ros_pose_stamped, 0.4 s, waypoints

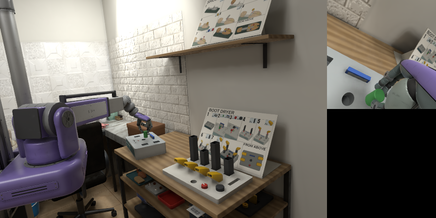R 482 546 143, -3 -1 -100, 98 -18 -3, 19, tips 15 29 122, 24 63 123, 6 64 122, -8 28 65, -17 31 56. Camera 237 -778 529, 27 94 -19, 95 -29 -9
pose: {position: {x: 0.4819, y: 0.5460, z: 0.1431}, orientation: {x: -0.766, y: -0.642, z: 0.015, w: 0.004}}
gripper: {position: 0.0190}
thumb: {thumb_x: 0.0150, thumb_y: 0.0295, thumb_z: 0.1216}
index: {index_x: 0.0239, index_y: 0.0629, index_z: 0.1228}
middle: {middle_x: 0.0060, middle_y: 0.0640, middle_z: 0.1225}
ring: {ring_x: -0.0077, ring_y: 0.0277, ring_z: 0.0645}
little: {little_x: -0.0170, little_y: 0.0314, little_z: 0.0564}

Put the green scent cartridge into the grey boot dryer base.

pose: {position: {x: 0.4723, y: 0.5868, z: 0.1251}, orientation: {x: -0.739, y: -0.674, z: -0.002, w: -0.001}}
gripper: {position: 0.0046}
thumb: {thumb_x: 0.0166, thumb_y: 0.0406, thumb_z: 0.1182}
index: {index_x: 0.0226, index_y: 0.0562, index_z: 0.1215}
middle: {middle_x: 0.0057, middle_y: 0.0585, middle_z: 0.1206}
ring: {ring_x: -0.0079, ring_y: 0.0277, ring_z: 0.0644}
little: {little_x: -0.0165, little_y: 0.0312, little_z: 0.0576}
